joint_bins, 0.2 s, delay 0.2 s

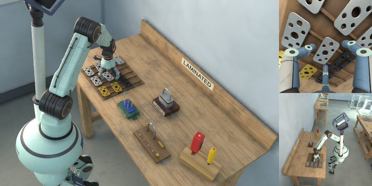R joints -48 37 99 -10 38 36, 322 390 15, 0 0 -100, 94 33 0, 85, tips 0 -38 146, 49 28 147, -49 28 147. Torso joints 268. Base. Camera -16 -995 1317, 26 65 -71, 94 -33 5

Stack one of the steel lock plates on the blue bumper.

128 128 128 128 128 128 120 128 132 128 127 127 128 129 128 128 128 128 128 128
